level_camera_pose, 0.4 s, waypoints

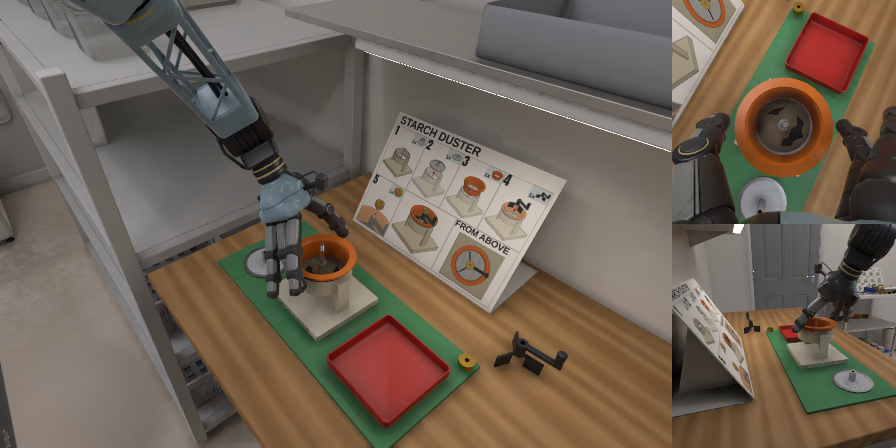R -30 553 618, 47 85 -24, -46 0 -89, 147, tips 0 -87 176, 30 124 157, 0 84 178, -30 122 159. Camera 686, 0 61 79, 100 0 0
R492638404547585476454500411147t500500500i500500500m500500500r500500500

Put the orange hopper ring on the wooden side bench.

R492638404547585477455500411139t500506500m500495500r500502498
